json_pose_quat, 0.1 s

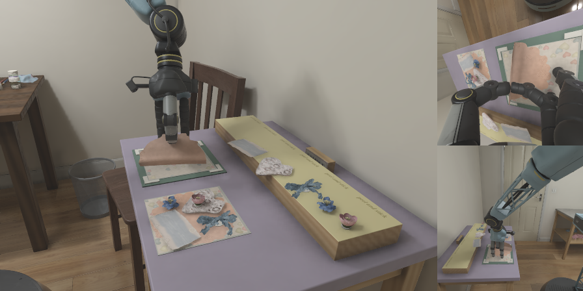R 671 48 67, 0 -46 -89, 0 89 -46, 0, tips 0 -10 157, 30 94 177, 0 8 161, -30 95 176. Base. Camera 708 -638 373, 10 90 -42, 99 -10 1
{"arm": {"position": [0.671, 0.048, 0.067], "rotation": [0.000, -0.001, 0.972, -0.237], "gripper": 0.000, "thumb": [0.000, -0.010, 0.157], "index": [0.030, 0.094, 0.177], "middle": [0.000, 0.008, 0.161], "ring": [-0.030, 0.095, 0.176]}, "base": [0.000, 0.000, 0.000]}

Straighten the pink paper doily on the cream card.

{"arm": {"position": [0.671, 0.052, 0.070], "rotation": [-0.003, -0.002, 0.957, -0.289], "thumb": [0.000, 0.000, 0.151], "index": [0.030, 0.095, 0.176], "middle": [0.000, -0.011, 0.148]}}
